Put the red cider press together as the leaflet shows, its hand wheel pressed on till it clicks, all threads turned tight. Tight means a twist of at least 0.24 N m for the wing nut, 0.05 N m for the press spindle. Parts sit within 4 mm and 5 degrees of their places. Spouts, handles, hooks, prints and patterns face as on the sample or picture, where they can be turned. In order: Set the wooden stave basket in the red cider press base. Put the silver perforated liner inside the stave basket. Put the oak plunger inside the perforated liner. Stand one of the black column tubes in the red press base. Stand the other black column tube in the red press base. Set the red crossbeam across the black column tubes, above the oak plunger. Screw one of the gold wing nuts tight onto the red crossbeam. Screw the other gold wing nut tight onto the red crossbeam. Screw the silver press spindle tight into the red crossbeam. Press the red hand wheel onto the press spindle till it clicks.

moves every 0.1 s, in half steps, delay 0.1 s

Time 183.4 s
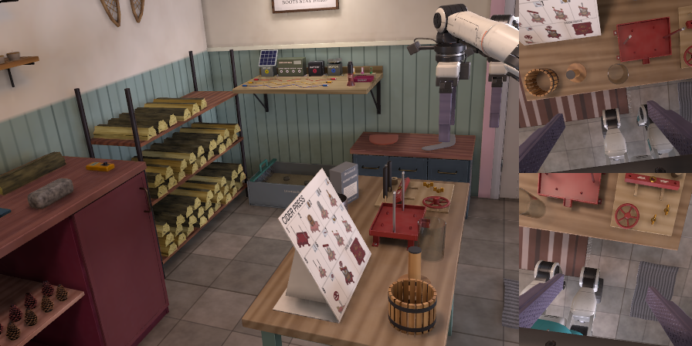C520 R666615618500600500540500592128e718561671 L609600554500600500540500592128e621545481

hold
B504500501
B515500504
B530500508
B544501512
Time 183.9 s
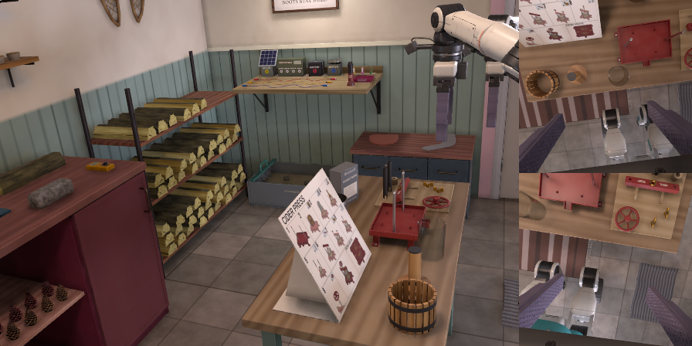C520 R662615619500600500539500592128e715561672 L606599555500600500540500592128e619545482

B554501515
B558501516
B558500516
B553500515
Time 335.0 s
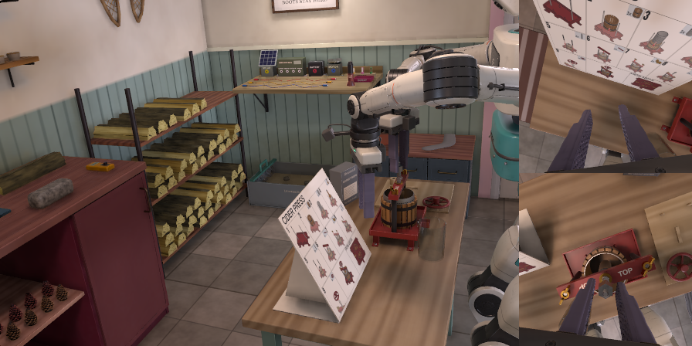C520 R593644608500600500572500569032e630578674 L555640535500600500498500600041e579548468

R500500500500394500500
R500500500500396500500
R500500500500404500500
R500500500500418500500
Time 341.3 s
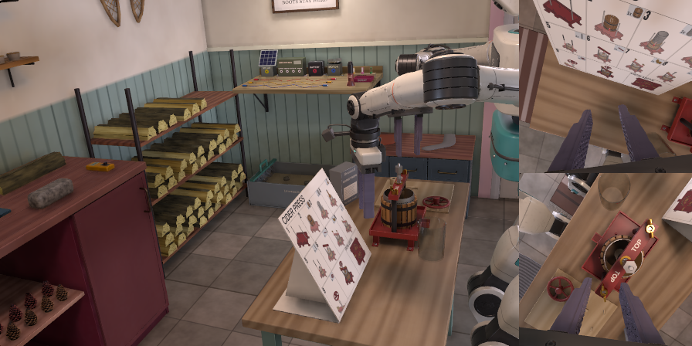C520 R602636617500600500400500496043e639579681 L555640535500600500498500600041e579548468

R564572558
R560578557
R558580557
R556580554
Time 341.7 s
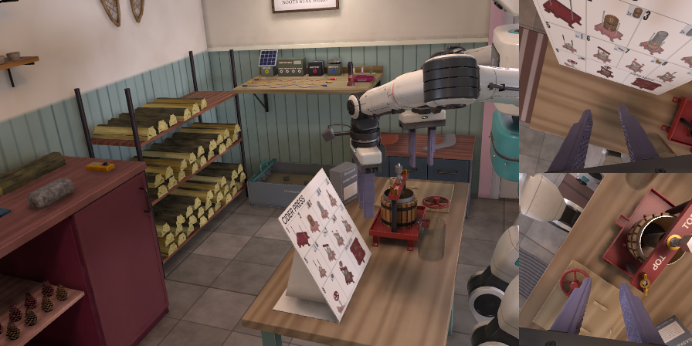C520 R618653631500600500400500496043e660583691 L555640535500600500498500600041e579548468

R555582552
R553582550
R548574544
R540564537
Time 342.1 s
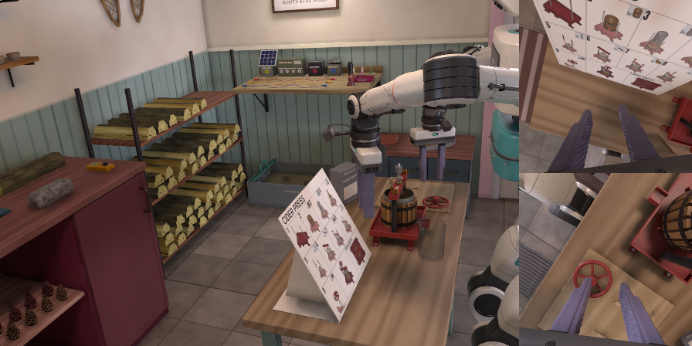C520 R628669641501600500400500496043e679584694 L555640535500600500498500600041e579548468

R525548526
R514530513
R507514506
hold
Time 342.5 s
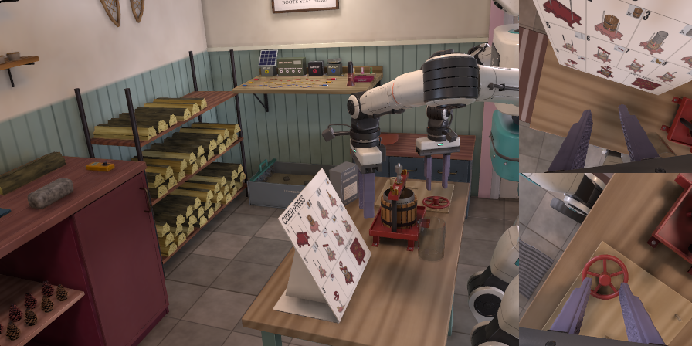C520 R635679647500600500400500496043e686584694 L555640535500600500498500600041e579548468

hold
hold
R498508500
R498520500
R500534500
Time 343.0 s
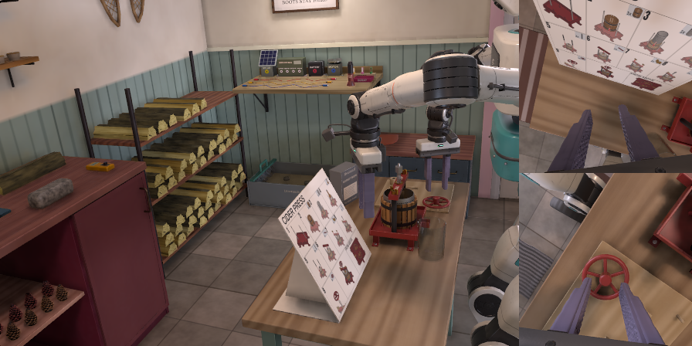C520 R635681647500600500400500496043e686584694 L555640535500600500498500600041e579548468

R500542500502500500500
R500536500
R502526500
hold
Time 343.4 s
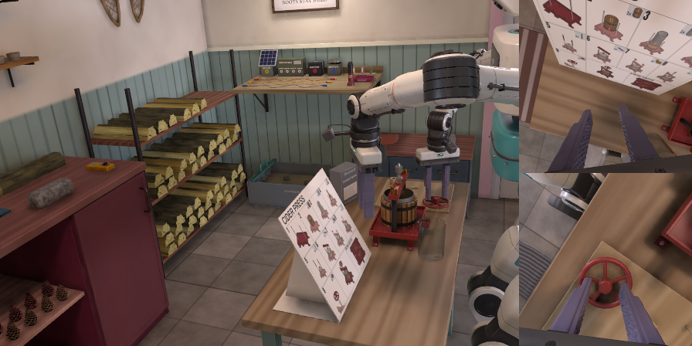C520 R635688647500600501400500496043e684588693 L555640535500600500498500600041e579548468

R500504500
hold
R500500500500500500467
hold
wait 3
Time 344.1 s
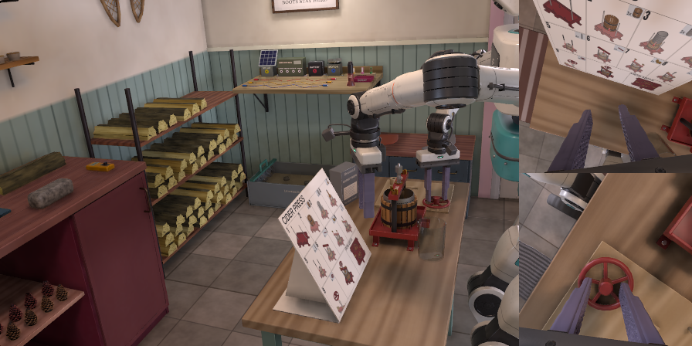C520 R635690647500600501400500496043e684589693 L555640535500600500498500600041e579548468

hold
hold
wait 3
R498490500
R498476498
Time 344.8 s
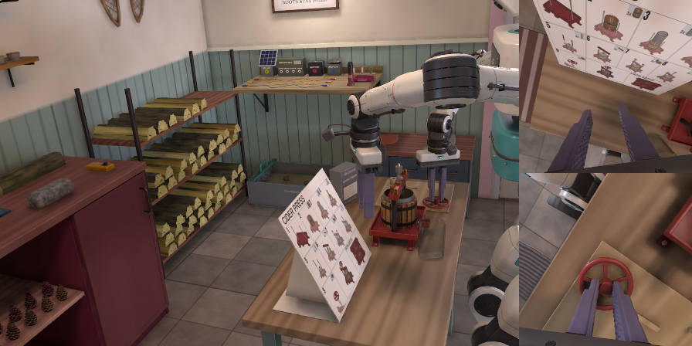C520 R635690647500600501400500496021e684589693 L555640535500600500498500600041e579548468

R495456495
R491436492
R479420483
R471412472e473484505
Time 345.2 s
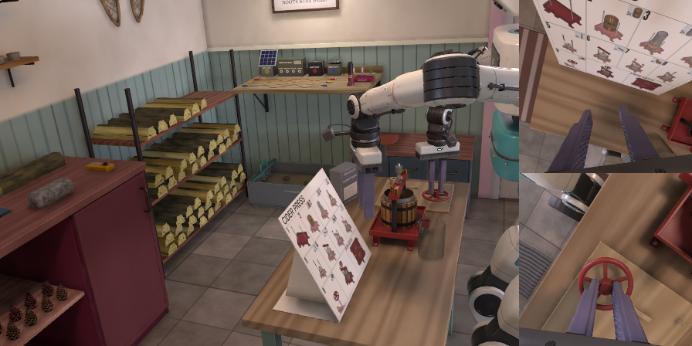C520 R634681646500600501400500496021e685586694 L555640535500600500498500600041e579548468

R462412464e454488503
R457414459
R454416456
R454418456
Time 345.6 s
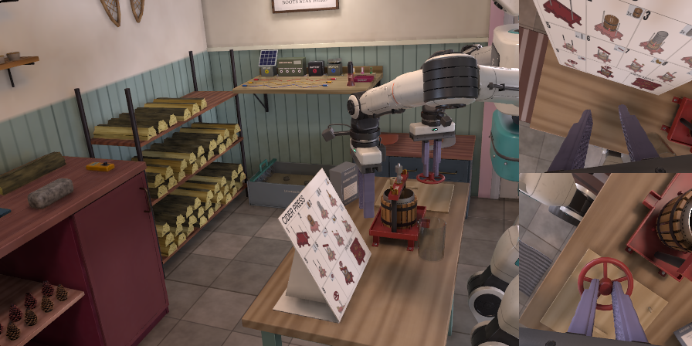C520 R627664640500600501400500496021e676584694 L555640535500600500498500600041e579548468

R452420456
R448424453498498500500
R445428448
R442434445e408478463
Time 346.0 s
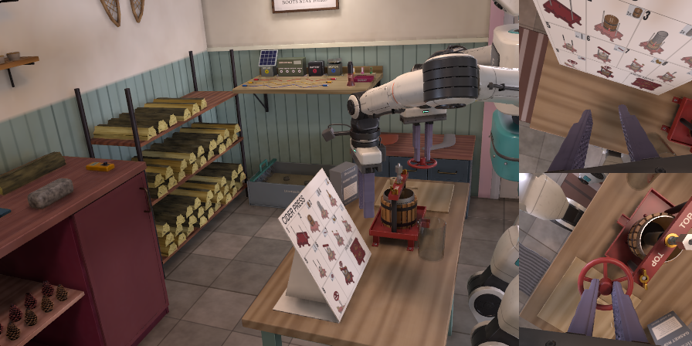C520 R617646630500600501400501496021e658583690 L555640535500600500498500600041e579548468

R437446440
R433460437
R438476443
R447490450
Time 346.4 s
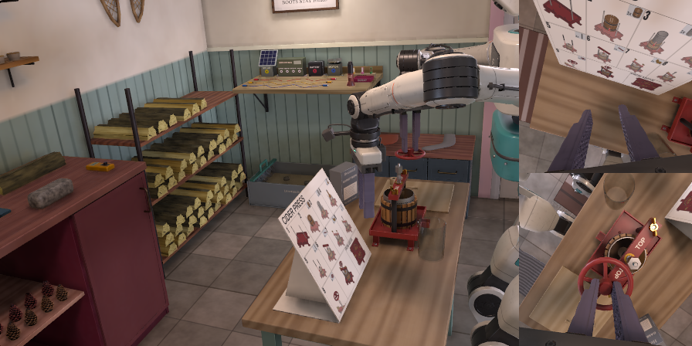C520 R602632616501600501400501495021e638579680 L555640535500600500498500600041e579548468

R462500466
R476502479
R490502490
hold
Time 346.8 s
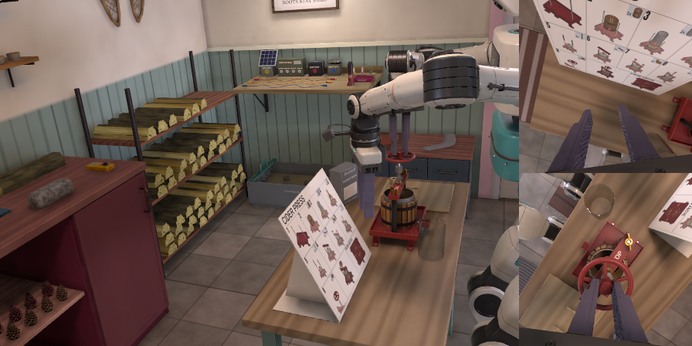C520 R593631608501600500400501495021e629578672 L555640535500600500498500600041e579548468

hold
hold
R500508502
R500516502
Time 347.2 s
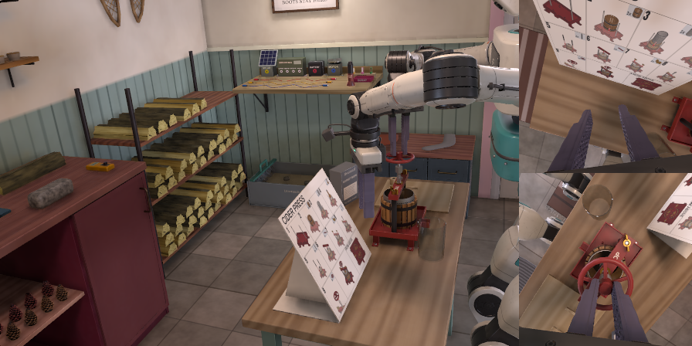C520 R593631608500600500400500495021e629578672 L555640535500600500498500600041e579548468

R500518502
R500516500
R500514500
R502514500
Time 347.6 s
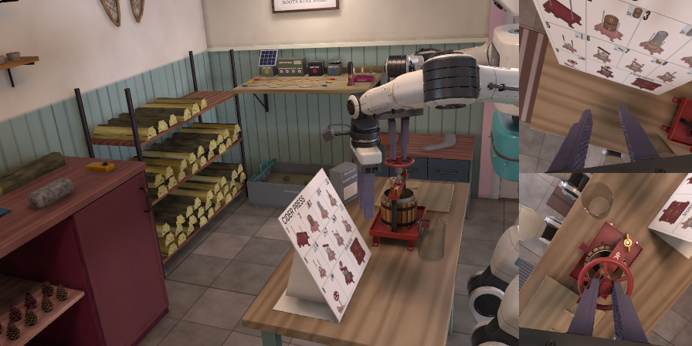C520 R593635608500600500400500495021e629580673 L555640535500600500498500600041e579548468

R500508500500500502500
hold
hold
R500506500
